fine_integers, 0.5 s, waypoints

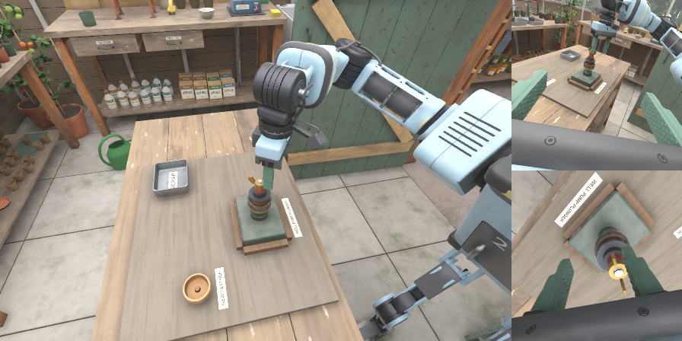R 464 -414 189, 0 1 -100, 72 69 1, 58. L 413 93 293, 15 -99 -7, -99 -15 0, 110. Base. Camera 677 -74 604, -31 -63 -71, -90 44 1
46410,-41379,18930,-12387,-28868,-185,5772,41295,9253,29294,13764,-11805,12853,11000,0,0,0

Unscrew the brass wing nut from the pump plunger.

46665,-45563,18904,-17113,-26344,-109,5772,41271,9223,29288,13770,-11805,12852,11000,-6,-4,0
